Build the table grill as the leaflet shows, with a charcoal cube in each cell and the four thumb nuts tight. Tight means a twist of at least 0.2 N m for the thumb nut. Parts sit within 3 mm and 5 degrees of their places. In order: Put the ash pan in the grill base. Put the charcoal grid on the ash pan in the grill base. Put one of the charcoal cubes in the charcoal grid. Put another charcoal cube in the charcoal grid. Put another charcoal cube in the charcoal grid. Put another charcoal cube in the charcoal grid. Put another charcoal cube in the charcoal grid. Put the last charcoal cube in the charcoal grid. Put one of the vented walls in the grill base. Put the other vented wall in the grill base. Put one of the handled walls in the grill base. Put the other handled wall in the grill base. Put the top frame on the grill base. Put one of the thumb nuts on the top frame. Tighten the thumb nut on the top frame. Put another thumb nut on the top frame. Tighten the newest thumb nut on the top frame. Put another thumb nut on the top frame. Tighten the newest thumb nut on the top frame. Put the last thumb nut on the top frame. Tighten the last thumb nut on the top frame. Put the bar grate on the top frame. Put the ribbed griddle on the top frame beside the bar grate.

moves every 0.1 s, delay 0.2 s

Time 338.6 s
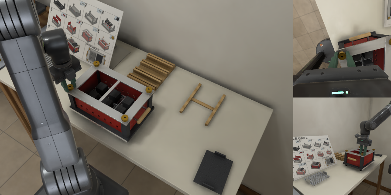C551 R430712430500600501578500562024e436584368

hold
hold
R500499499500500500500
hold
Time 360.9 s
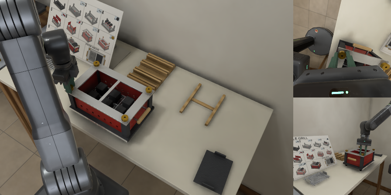C551 R431712429500600500538500592025e436584368

R500499499500540500500
R500499499500526500500
R500499499500513500500
hold
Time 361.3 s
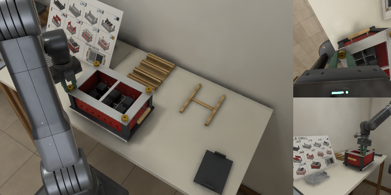C551 R430712429501600500583500555025e436584368

hold
R500499499500491500510
R500499499500480500508
R500499499500466500500
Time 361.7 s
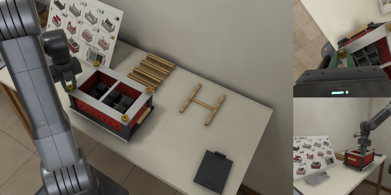C551 R431712429501600500583500556025e436584368

R500499499500454501500
R500500499500448501500
R501500499500447500500
R501500499500447500500
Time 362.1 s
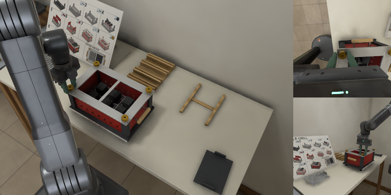C551 R430712429500600500534500594033e436584368

R501499499500447500500
R501499499500447500500
R500499499500447500500
R500500499500447500500
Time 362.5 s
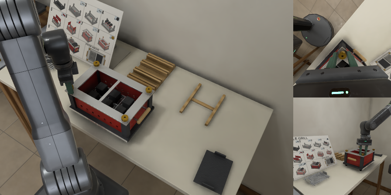C551 R430712429500600500456500590033e436584368

R501500499500447500500
R501500499500447500500
R501499499500447500500
R501499499500447500500
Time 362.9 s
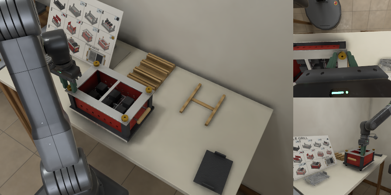C551 R430712429500600500405500531033e436584368

R501499499500447500500
R500500499500447500500
R500500499500447500500
R501499499500447500500
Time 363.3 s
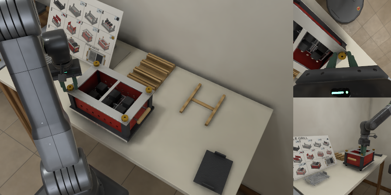C551 R430712429500600500411500454033e436584368

R501499499500447500500
R501499500500447500500
R500500500500447500500
R501500499500447500500
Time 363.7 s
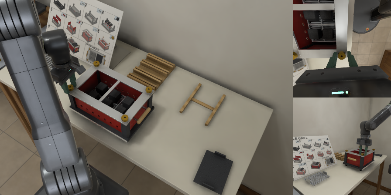C551 R430712429500600500471500404033e436584368

R501500499500447500500
R501499499500447500500
R500499499500447500500
R500499499500447500500
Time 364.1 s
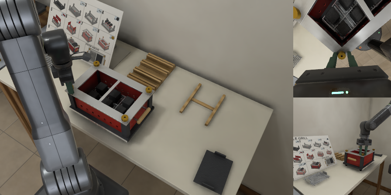C551 R430712429500600500548499413033e436584368

R501500499500447500500
R501500499500447501500
R501499499500449501500
R501499499500461500500
